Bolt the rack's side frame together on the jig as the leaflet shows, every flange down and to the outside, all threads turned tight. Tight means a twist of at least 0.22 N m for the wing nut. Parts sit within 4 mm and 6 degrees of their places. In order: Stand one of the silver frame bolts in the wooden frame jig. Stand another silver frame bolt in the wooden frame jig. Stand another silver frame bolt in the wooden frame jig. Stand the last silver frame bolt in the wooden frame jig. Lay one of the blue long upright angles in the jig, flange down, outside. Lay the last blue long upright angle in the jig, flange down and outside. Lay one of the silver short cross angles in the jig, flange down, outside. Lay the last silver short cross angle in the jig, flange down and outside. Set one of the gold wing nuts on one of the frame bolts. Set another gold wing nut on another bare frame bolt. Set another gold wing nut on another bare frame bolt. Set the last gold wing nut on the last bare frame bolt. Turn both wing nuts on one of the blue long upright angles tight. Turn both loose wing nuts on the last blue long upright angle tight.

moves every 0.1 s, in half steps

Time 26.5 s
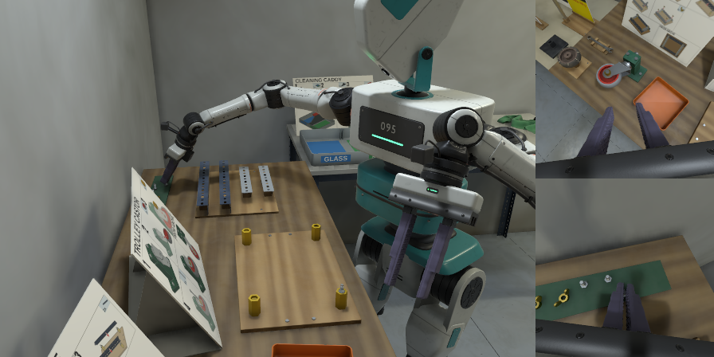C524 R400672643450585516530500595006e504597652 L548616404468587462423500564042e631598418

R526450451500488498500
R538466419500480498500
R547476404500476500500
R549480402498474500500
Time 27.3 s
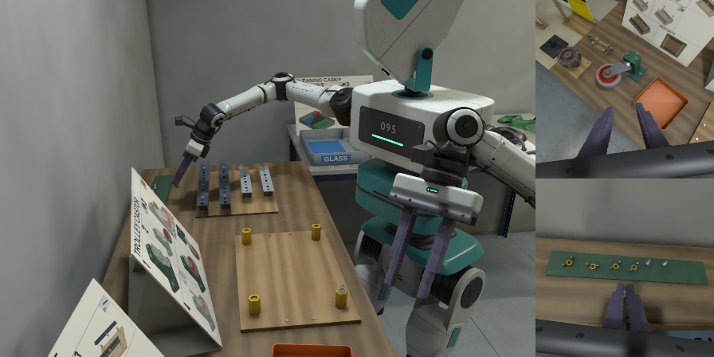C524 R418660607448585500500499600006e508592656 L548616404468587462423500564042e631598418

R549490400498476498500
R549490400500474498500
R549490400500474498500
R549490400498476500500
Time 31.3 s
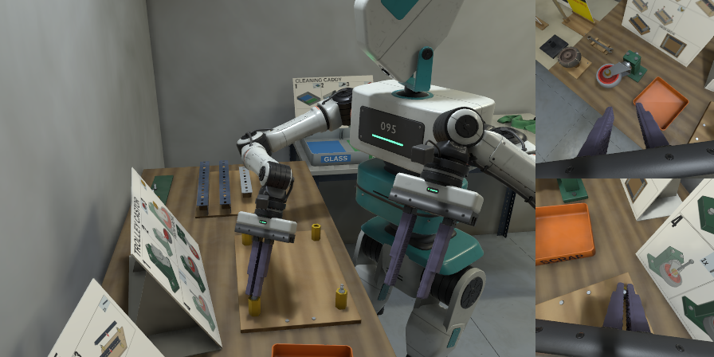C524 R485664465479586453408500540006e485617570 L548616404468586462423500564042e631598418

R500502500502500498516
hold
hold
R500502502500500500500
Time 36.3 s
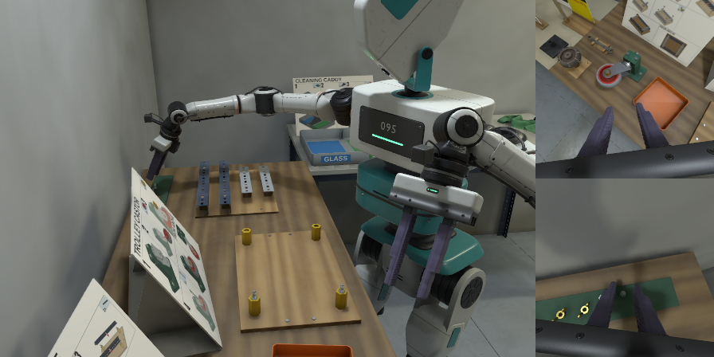C524 R391666637456589512525500597032e495601643 L548616404468586462423500564042e632598418

R502534500
R502540500
R500534500
R500524498
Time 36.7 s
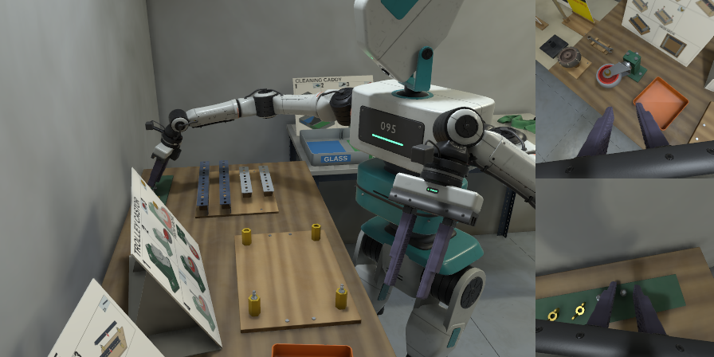C524 R391673637456589512525500597032e495603642 L548616404468586462423500564042e632598418

R500514498
hold
hold
R500500500500500500468
hold
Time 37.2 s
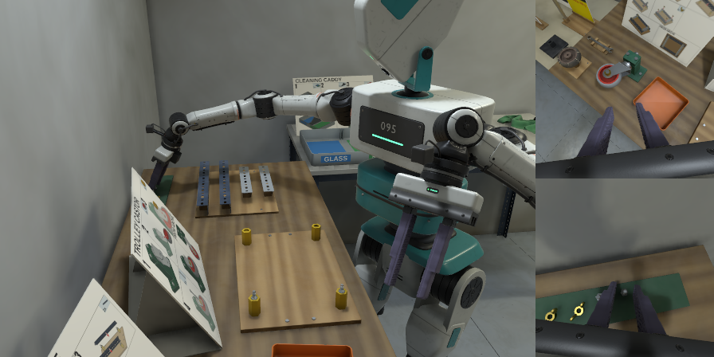C524 R391675636456589512525500597032e495604642 L548616404468586462423500564042e632598418

hold
hold
hold
hold
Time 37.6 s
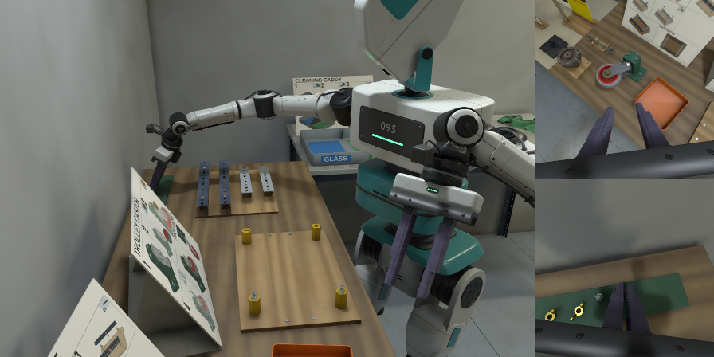C524 R391675637456589512525500597006e495604642 L548616404468586462423500564042e632598418

hold
hold
R502474498
R509450491500496500500
R530450474498476500500
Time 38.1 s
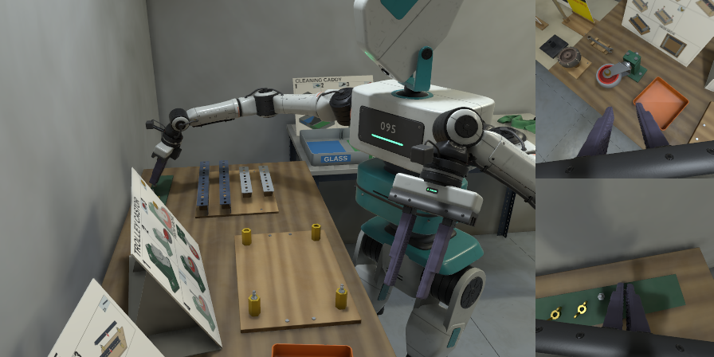C524 R392670636455589512524499597006e496602644 L548616404468587462423500564042e632598418

R549466457498454498500
R561476446500442498500
R567480441498440498500
R570482440498442498500
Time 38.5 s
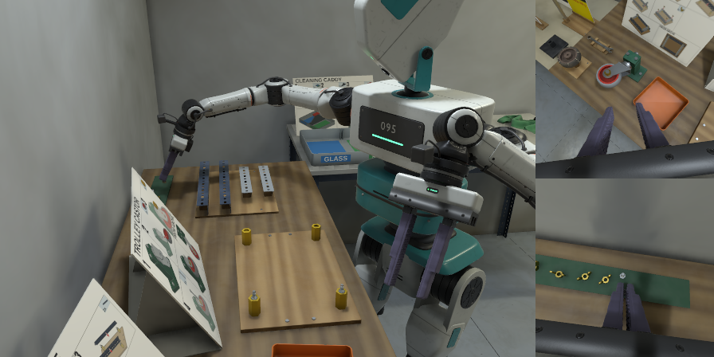C524 R404663625454589494486499599006e506594654 L548616404468587462423500564042e632598418

R570482440498442498500
R570484440498440498500
R571488442498440498500
R573488442498442500500
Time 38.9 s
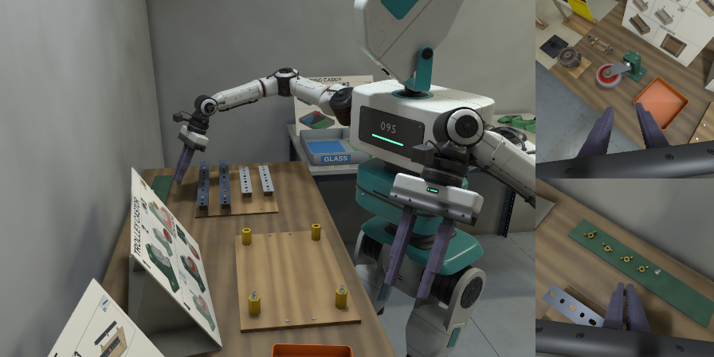C524 R420660612462589476445499584006e513588660 L548616404468587462423500564042e632598418

R573488442498442500500
R573490442498440498500e513500508
R573490442498440498500
R573490442498442498500
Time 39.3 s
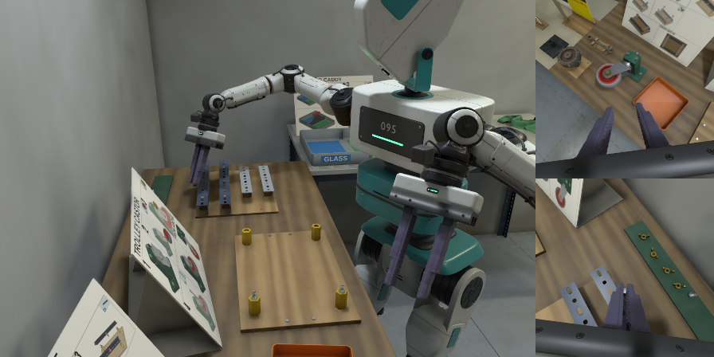C524 R436657600476589461415500553006e518586662 L548616404468587462423500564042e631598418

R575492446500442498500
R575492446500442498500
R575494446498442498500
R574494448498442500500
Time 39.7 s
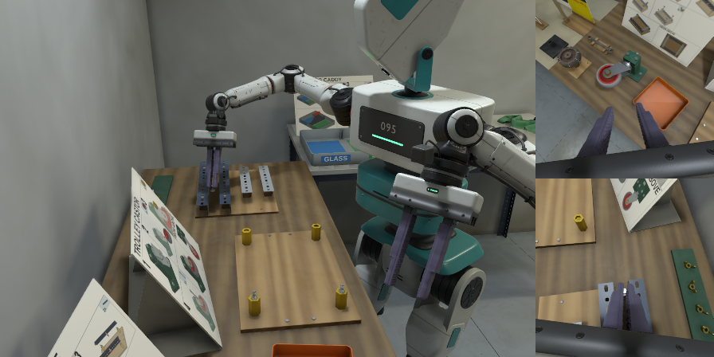C524 R452656589495589455401500512006e517587662 L548616404468586462423500564042e631598418

R574494448500442500500
R576496451500442498500
R574498450500442498500
R574498452500444498500
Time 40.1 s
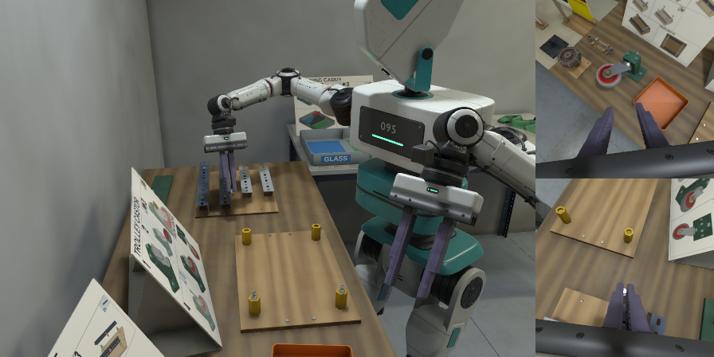C524 R468655578515589457405500468006e512589659 L548616404468586462423500564042e631598418

R574498452500444498500
R574498454498442500500
R572500454498442500500
R572502454500444498500
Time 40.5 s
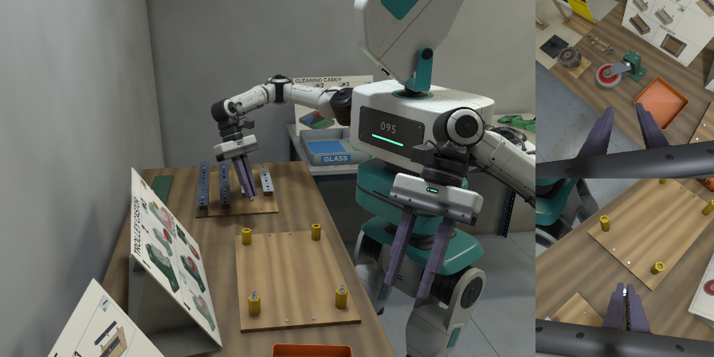C524 R485654567531589467428500431006e504595653 L548616404468586462423500564042e631598418

R574502454500444498500
R576504451500444500500e450530444
R578504449500446500500e449528436
R571506456500446498500e450528428
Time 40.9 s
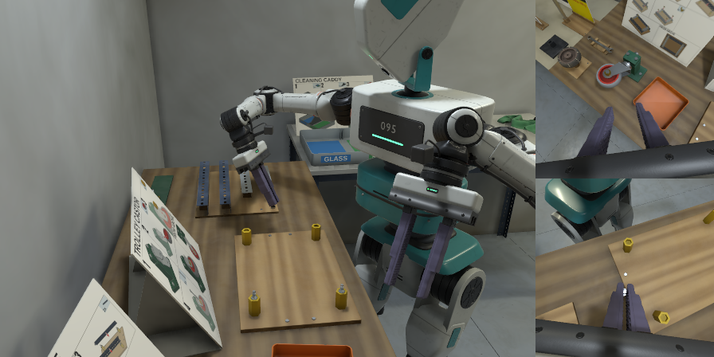C524 R501655557542589483463500407006e493602640 L548616404468586462423500564042e631598418

R562508463498446498500
R560506463498444498500
R560506463500444500500
R556508462500448500500
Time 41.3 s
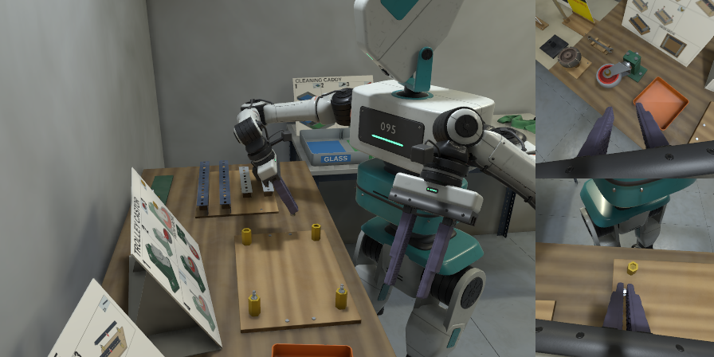C524 R515657549546589502505500400006e484608622 L548616404468586462423500564042e631598418

R551508467498454500500
R531504480498472500500
hold
hold
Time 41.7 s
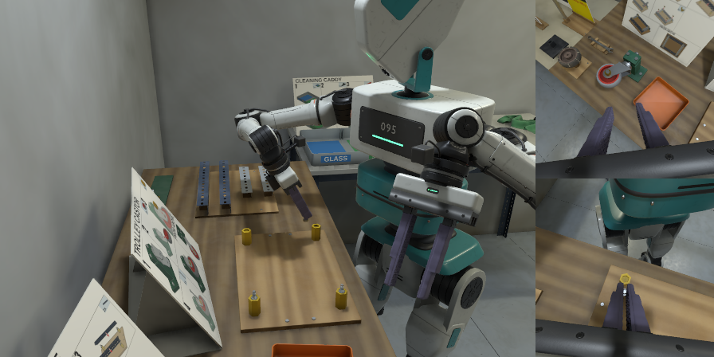C524 R522658544544589512527500404006e481611609 L548616404468586462423500564042e631598418

R500500500
R504502501
R518506505
R531512509502500500500
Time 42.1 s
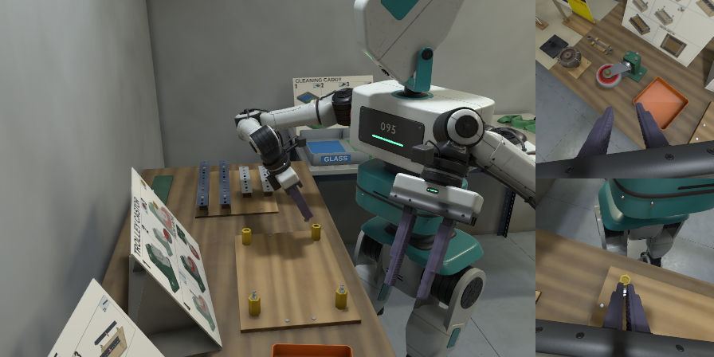C524 R523658545545589512526499404006e481611610 L548616404468586462423500564042e631598418

R535516509
R531516507
R518516505
R506516501
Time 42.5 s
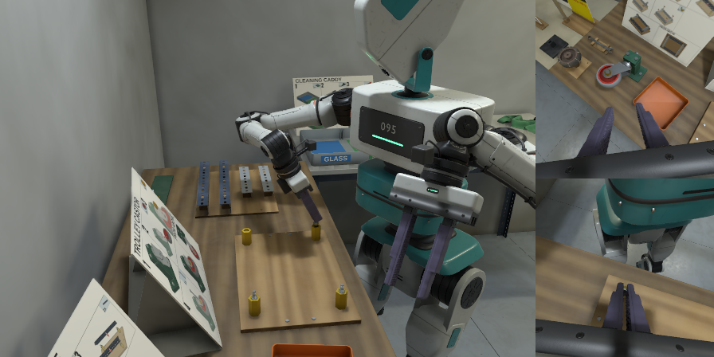C524 R530662546544589513526500404006e482614610 L548616404468587462423500564042e631598418

R502516500
R500514500
R498508500
hold
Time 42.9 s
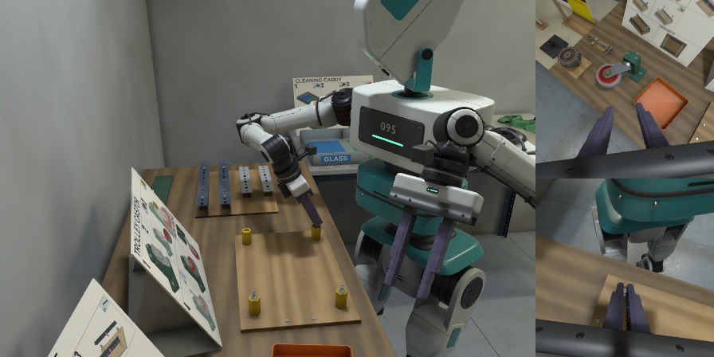C524 R530664546545589512526500404006e482615610 L548616404468586462423500564042e631598418

hold
R500502500500500500516
hold
hold
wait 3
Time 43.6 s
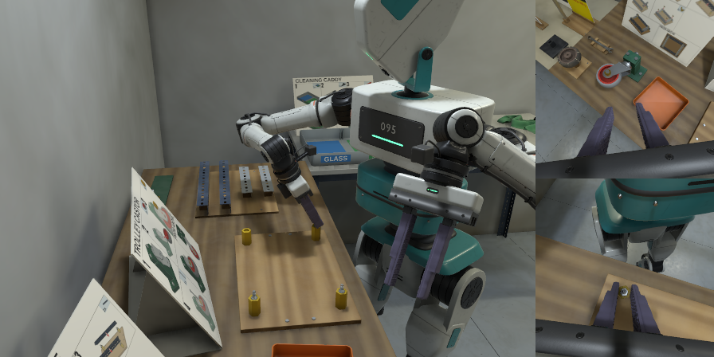C524 R530665546545589512526500404022e482615610 L548616404468587462423500564042e631598418

hold
hold
R494472499500502500510
R484448500500506500500
R452458499500526500500
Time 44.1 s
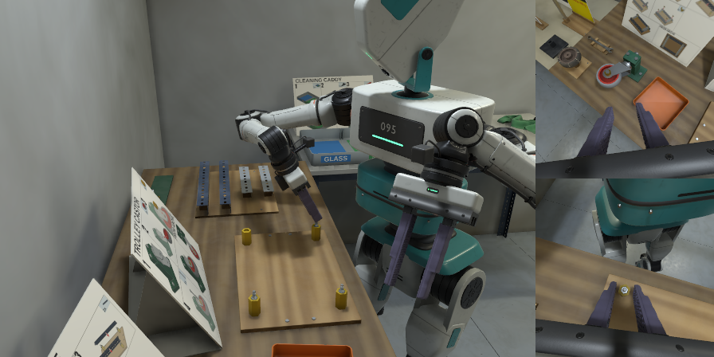C524 R527658546545589510522500402032e481612611 L548616404468586462423500564042e631598418

R419482498500548498500e512472567
R399496499501558496500e519476576
R395500500501560496500e521482564
R394502502500560498500e522484558
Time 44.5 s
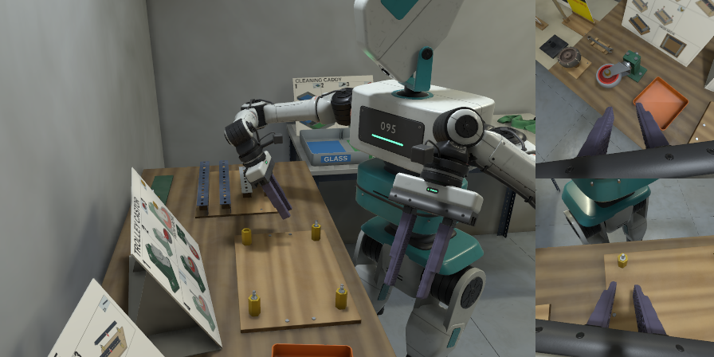C524 R505657546548587490479501402032e485607625 L548616404468586462423500564042e632598418

R394502504498560498500
R394502506498560498500
R396502509498560500500
R399504513500560500500
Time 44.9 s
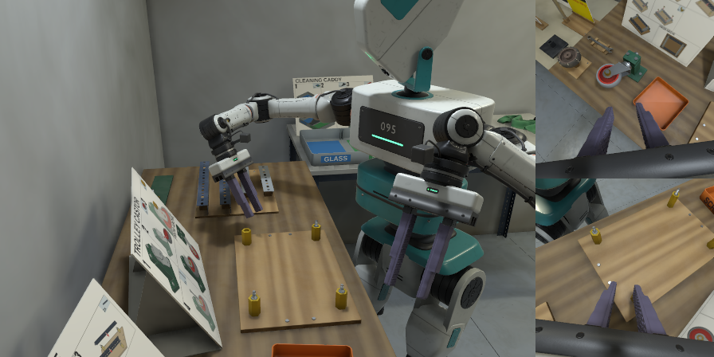C524 R482657548540586469438501422032e489605634 L548616404468586462423500564042e631598418

R398504517498560500500
R400504521498560500500
R403506528498560500500
R404506532498560500500
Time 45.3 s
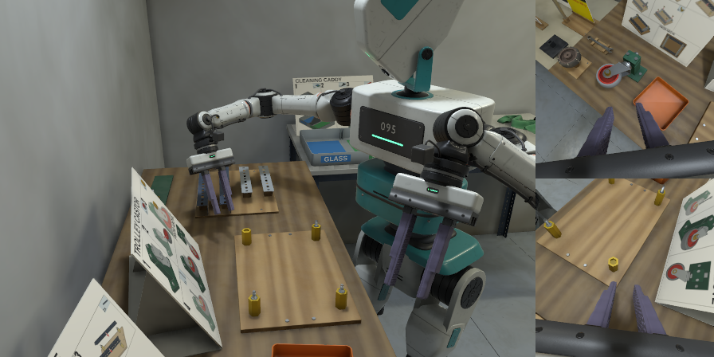C524 R460658553523585453410501457032e493603641 L548616404468586462423500564042e631598418

R406504536496560501500
R409506543496560501500
R412506549498560502500
R415506554498560502500
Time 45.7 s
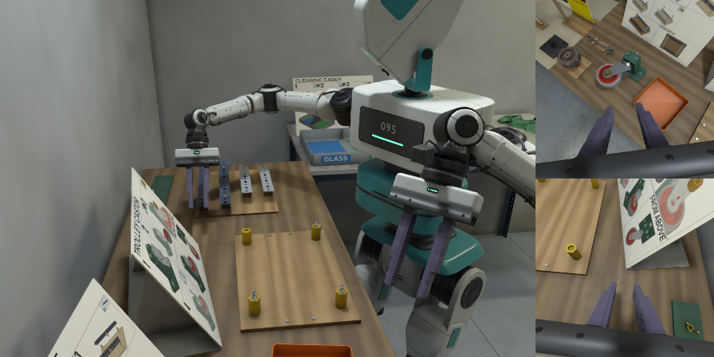C524 R441659562500584446400500501032e498600647 L548616404468586462423500564042e631598418

R416506560498560502500
R419506567498558502500
R423506571496560501500
R426508578497560504500
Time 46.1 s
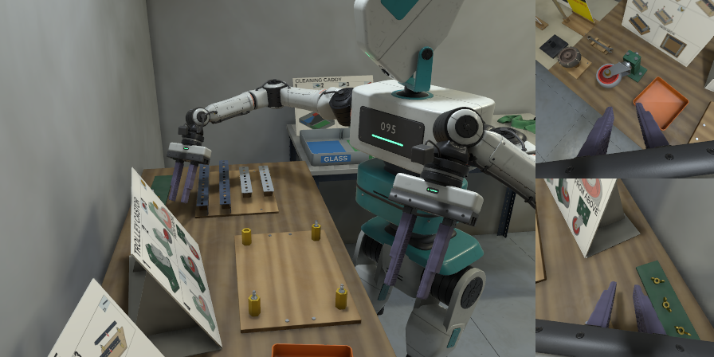C524 R423661577475582449411501545032e503597651 L548616404468586462423500564042e631598418

R427508582497560504500
R430508589497558504500
R431510593499556504500
R438510592499554504500
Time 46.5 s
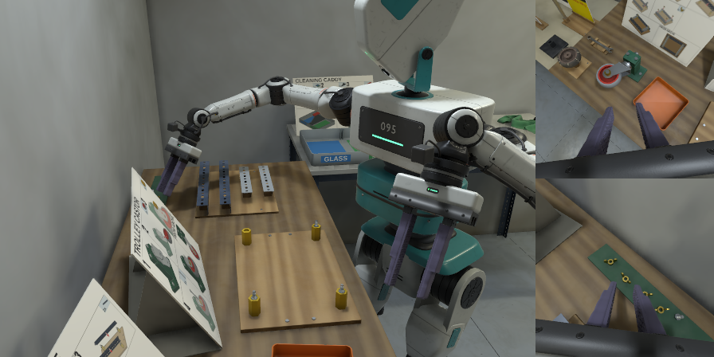C524 R408663597454581464438500578032e505595654 L548616404468586462423500564042e631598418

R444510589499554504500
R446508589499556504500
R446508589499558504500
R451508586499556504500
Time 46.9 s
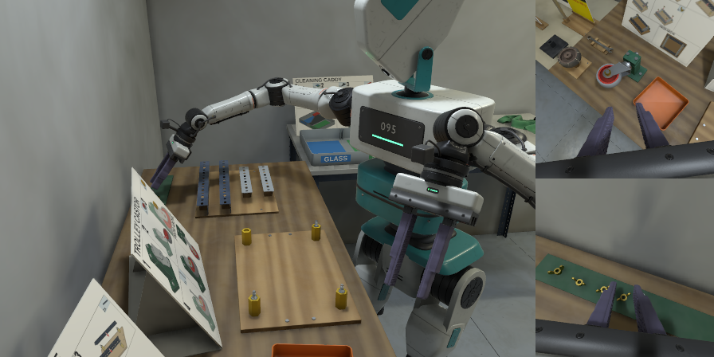C524 R396665616441579485476500597032e505596654 L548616404468586462423500564042e631598418

R460508575500546502500
R477506545502528502500
R492502515
hold
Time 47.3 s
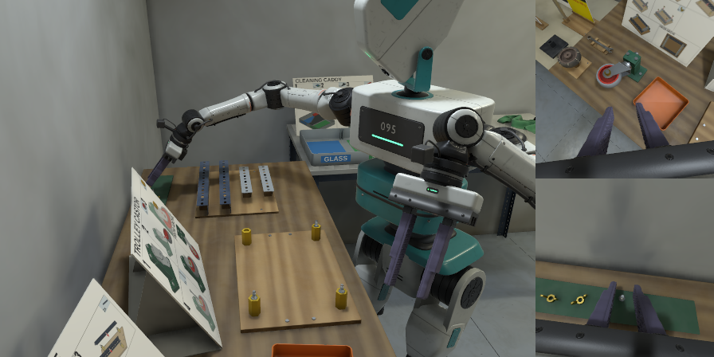C524 R392666625439579496493500600032e503598652 L548616404468586462423500564042e631598418

R500500500500500500500
R500500500
R500500498500500500488
hold
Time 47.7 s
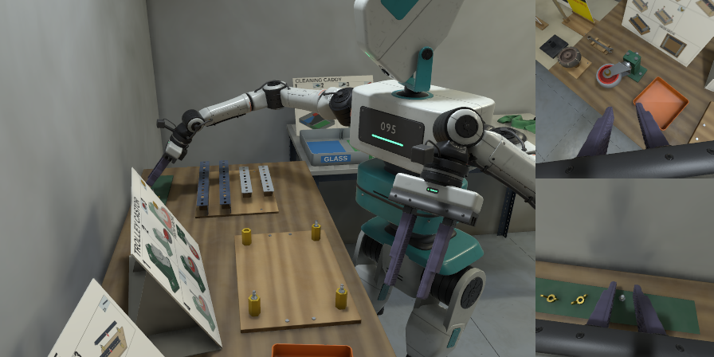C524 R392666624439579496493500600032e503598652 L548616404468586462423500564042e631598418

hold
hold
hold
hold
hold
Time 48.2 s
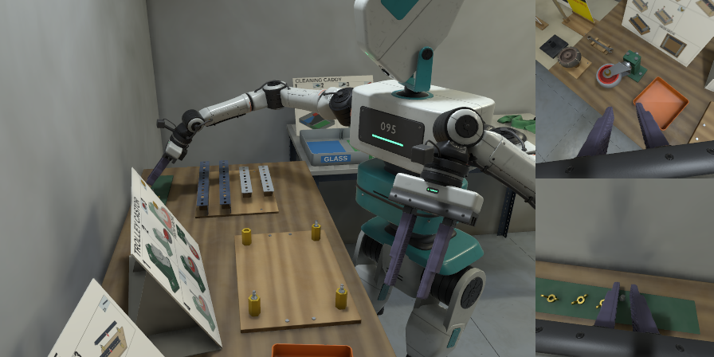C524 R392666624439579496493500600020e503598652 L548616404468586462423500564042e631598418

hold
R500502500
R500516500
R500532500
R500536500
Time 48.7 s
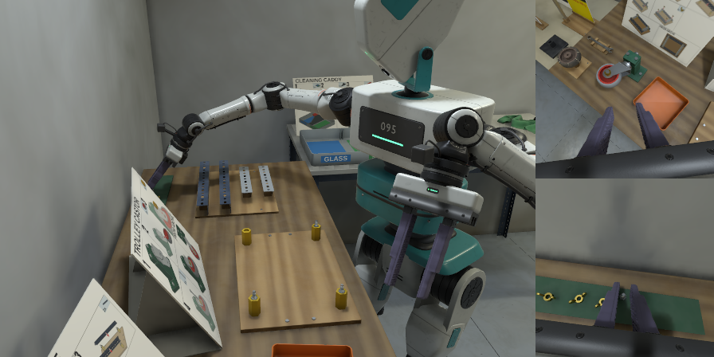C524 R392670624439579496493500600020e503599651 L548616404468586462423500564042e631598418

R500532500498500500500
R500522500
R500514500
hold
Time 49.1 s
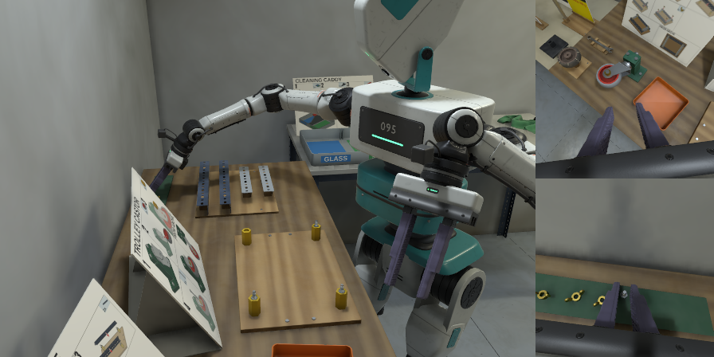C524 R392674624439579495493501600020e502600650 L548616404468586462423500564042e631598418

hold
hold
R500500500500500500480
hold
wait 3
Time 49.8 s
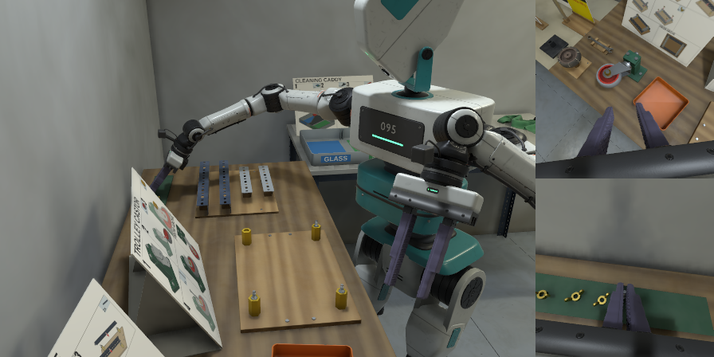C524 R392674624439579495493501600006e502600650 L548616404468586462423500564042e631598418

hold
hold
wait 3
R505472495500496500500
R515448484500492500500
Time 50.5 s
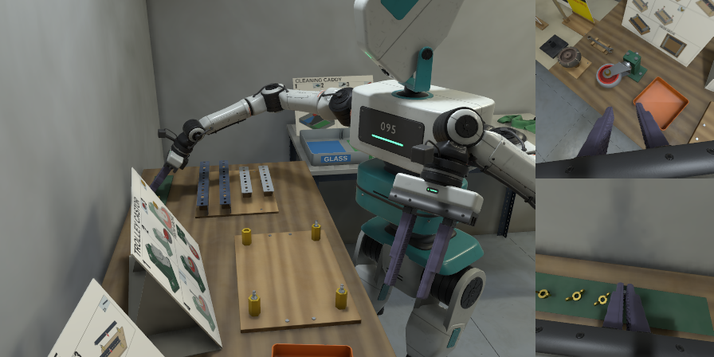C524 R392672624439579494492500600006e502599651 L548616404468587462423500564042e631598418

R543454458500474500500
R569474429500456500500
R583486417500448498500
R585492416500446498500
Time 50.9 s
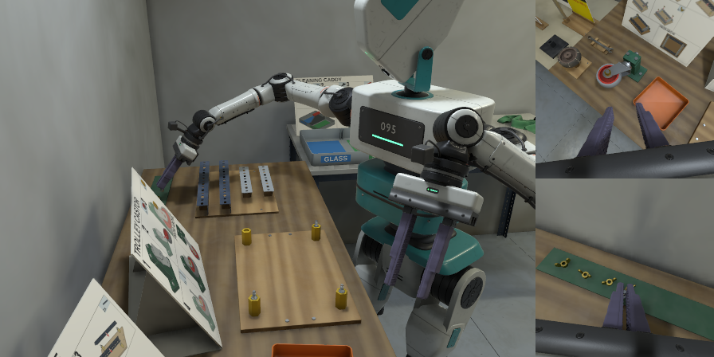C524 R405665611442579479465500594006e509592657 L548616404468586462423500564042e631598418

R587492416498446498500e527480520
R587492416498446498500e526488516
R588490414498446500500e519490511
R589492416498448498500e513494508
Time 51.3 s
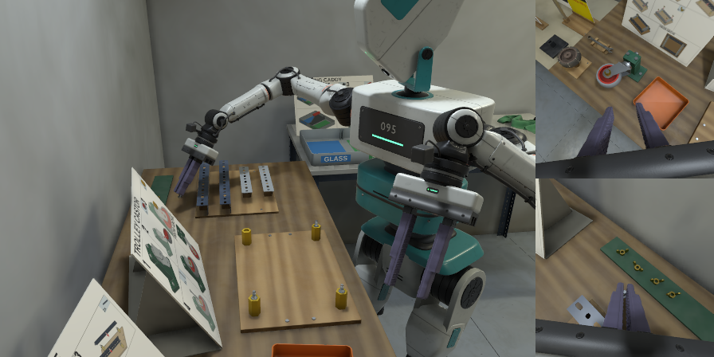C524 R424663593455579458432500573006e515588660 L548616404468587462423500564042e631598418

R589490416498448498500
R591490417500446500500
R591490419500446500500
R591490421498446498500
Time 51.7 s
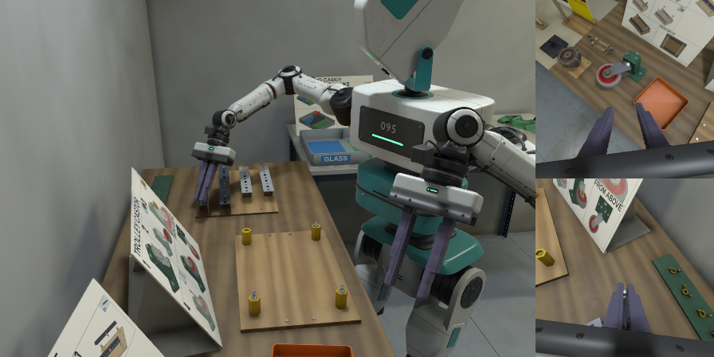C524 R444661575474579444409499541006e516588661 L548616404468586462423500564042e632598418

R591490421498448498500
R591490421498450500500
R588490424500450500500
R588492426500448498500
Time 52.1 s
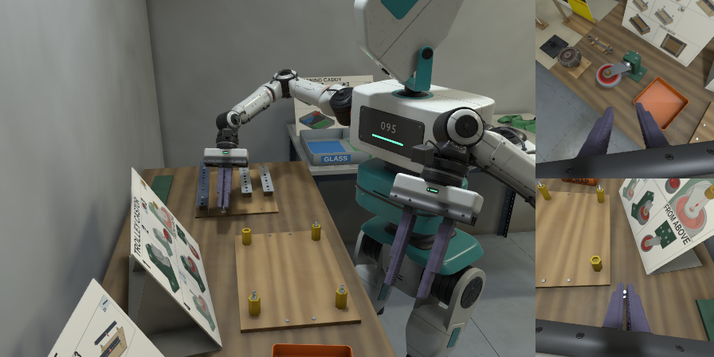C524 R464659558497579439400500504006e511591658 L548616404468586462423500564042e632598418

R579492435500454498500
R564492449498462500500
R537494471498478500500
hold
